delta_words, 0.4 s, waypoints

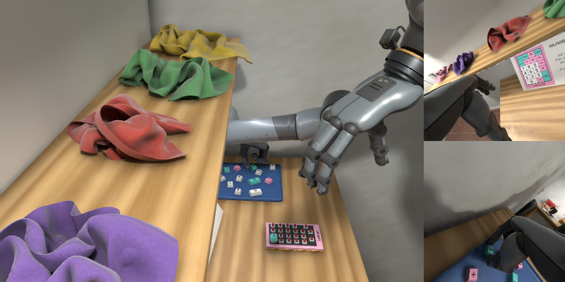R 119 692 1134, 1 100 0, 96 -1 29, 10, tips 16 28 123, 25 64 125, 6 44 75, -13 40 67. L 181 299 482, 0 100 0, 95 0 32, 96, tips 17 13 122, 29 -106 123, 6 -107 125, -18 -107 121. Camera 715, -1 47 88, 100 3 0

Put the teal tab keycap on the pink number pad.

R right 1 away 1 tipaway 0 close 4t501503500i500497500m500500500r500500499 L right 0 tipaway 0
